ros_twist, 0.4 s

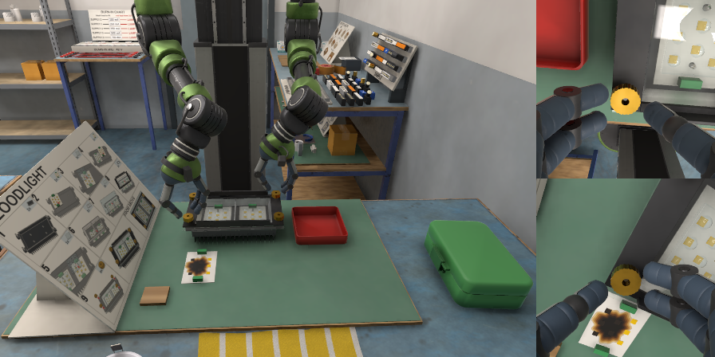R 487 -91 861, -2 0 -100, -55 84 1, 26, tips 0 -22 145, 12 21 146, -12 21 146. L 386 133 863, 0 0 -100, -1 -100 0, 26, tips 0 22 145, 12 -21 146, -12 -21 147. Base. Camera 1183 70 1347, -87 4 -50, 5 100 1

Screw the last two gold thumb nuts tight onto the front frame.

right_twist: {linear: {x: 0.000, y: 0.002, z: -0.007}, angular: {x: 0.00, y: 0.01, z: 1.83}}
right_gripper: {position: 0.026}
right_thumb: {thumb_x: 0.000, thumb_y: 0.000, thumb_z: 0.000}
right_index: {index_x: 0.000, index_y: 0.000, index_z: 0.000}
right_middle: {middle_x: 0.000, middle_y: 0.000, middle_z: 0.000}
left_twist: {linear: {x: 0.001, y: 0.002, z: -0.008}, angular: {x: 0.01, y: 0.01, z: 1.81}}
left_gripper: {position: 0.026}
left_thumb: {thumb_x: 0.000, thumb_y: 0.000, thumb_z: 0.000}
left_index: {index_x: 0.000, index_y: 0.000, index_z: 0.000}
left_middle: {middle_x: 0.000, middle_y: 0.000, middle_z: 0.000}
cmd_vel: {linear: {x: 0.000, y: 0.000}, angular: {z: 0.000}}
